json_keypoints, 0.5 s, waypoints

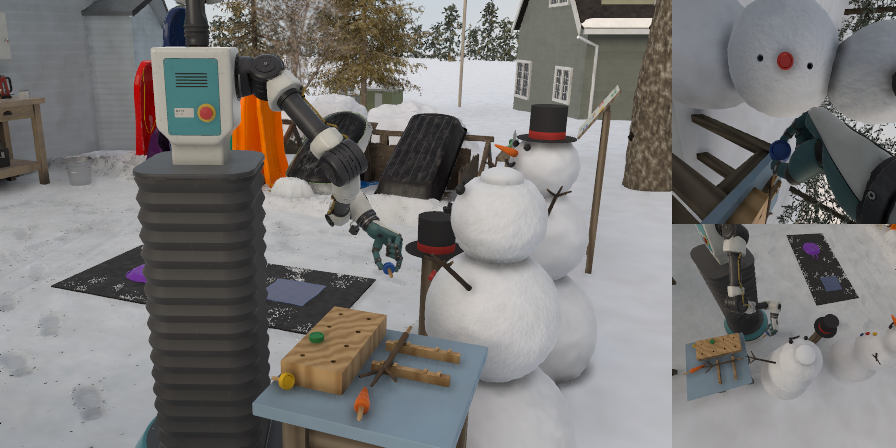R -24 -526 817, -77 1 -64, 13 -98 -16, 18, tips 15 24 124, 16 68 125, 6 45 62, -10 43 56, -22 42 51. Base. Camera -1730 -397 1451, 96 1 -28, 1 -100 0
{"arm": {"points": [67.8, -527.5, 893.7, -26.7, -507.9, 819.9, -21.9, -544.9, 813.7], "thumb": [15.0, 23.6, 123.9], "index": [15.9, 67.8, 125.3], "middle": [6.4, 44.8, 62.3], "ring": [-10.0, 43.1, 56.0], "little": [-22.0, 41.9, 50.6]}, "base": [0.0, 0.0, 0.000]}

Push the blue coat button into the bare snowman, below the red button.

{"arm": {"points": [142.7, -521.2, 831.9, 48.4, -549.6, 762.5, 61.8, -565.9, 754.7], "thumb": [16.9, 40.7, 119.8], "index": [17.5, 50.2, 120.3], "middle": [6.4, 44.8, 62.2], "ring": [-10.1, 43.3, 56.0], "little": [-21.6, 41.9, 50.5]}}
